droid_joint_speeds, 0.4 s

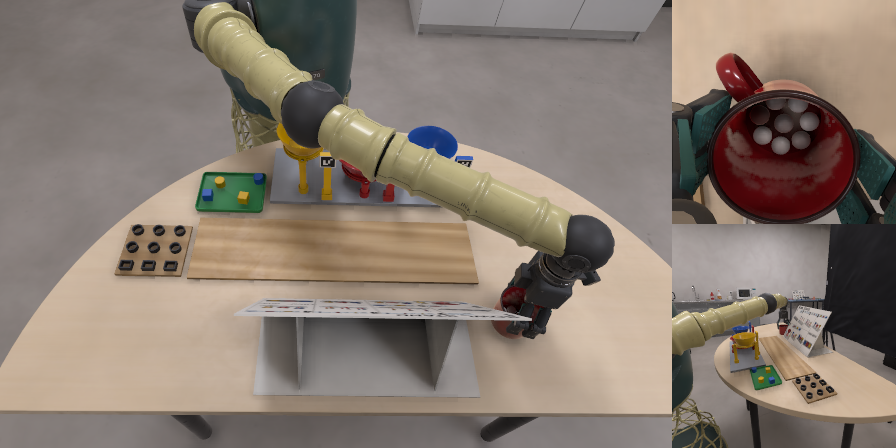R joints 101 -6 70 38 -67 -85 -12, 959 160 65, 0 0 -100, 81 -59 0, 83. Torso joints 417. Camera 1148 -331 827, -53 24 -81, 36 93 4

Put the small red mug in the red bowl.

[0.06, -0.01, 0.03, -0.02, 0.02, -0.07, -0.01, 0.34, 0.001]
